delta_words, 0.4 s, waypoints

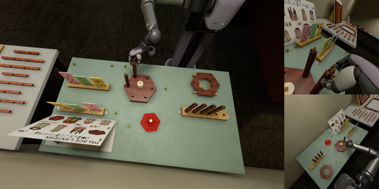R -40 664 451, -5 93 -37, -100 -2 8, 9, tips 14 24 104, 13 54 105, 6 38 53, -8 36 47. Base. Camera 865, 1 93 36, 100 -1 0

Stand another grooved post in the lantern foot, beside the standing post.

R down 13 near 2 tipaway 1 close 9t501511497i502489497m500500500r500500500
